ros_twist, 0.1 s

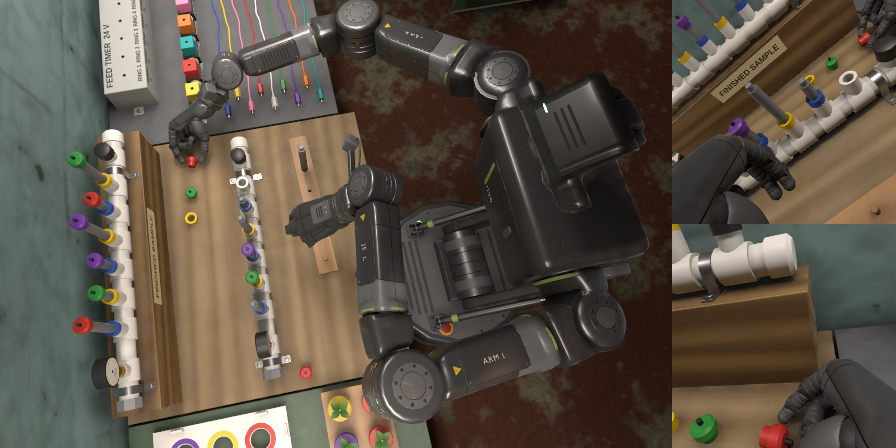R 712 -303 19, 13 72 -68, 98 -18 0, 17, tips 15 24 124, 15 69 125, 6 43 74, -10 40 66, -21 39 59. L 456 -60 111, 0 0 -100, -100 0 0, 40, tips 15 -19 124, 24 -74 125, 6 -75 126, -10 -40 66, -21 -39 59. Base. Camera 464 193 991, -6 -27 -96, -98 19 0

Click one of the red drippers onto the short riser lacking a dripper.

right_twist: {linear: {x: 0.000, y: 0.000, z: 0.000}, angular: {x: 0.00, y: 0.00, z: 0.00}}
right_gripper: {position: 0.013}
right_thumb: {thumb_x: 0.000, thumb_y: 0.000, thumb_z: 0.000}
right_index: {index_x: 0.001, index_y: -0.030, index_z: 0.001}
right_middle: {middle_x: 0.000, middle_y: 0.000, middle_z: 0.000}
right_ring: {ring_x: 0.000, ring_y: 0.000, ring_z: 0.000}
right_little: {little_x: 0.000, little_y: 0.000, little_z: 0.000}
left_twist: {linear: {x: 0.000, y: 0.000, z: 0.000}, angular: {x: 0.00, y: 0.00, z: 0.00}}
left_gripper: {position: 0.040}
left_thumb: {thumb_x: 0.000, thumb_y: 0.000, thumb_z: 0.000}
left_index: {index_x: 0.000, index_y: 0.000, index_z: 0.000}
left_middle: {middle_x: 0.000, middle_y: 0.000, middle_z: 0.000}
left_ring: {ring_x: 0.000, ring_y: 0.000, ring_z: 0.000}
left_little: {little_x: 0.000, little_y: 0.000, little_z: 0.000}
cmd_vel: {linear: {x: 0.000, y: 0.000}, angular: {z: 0.00}}
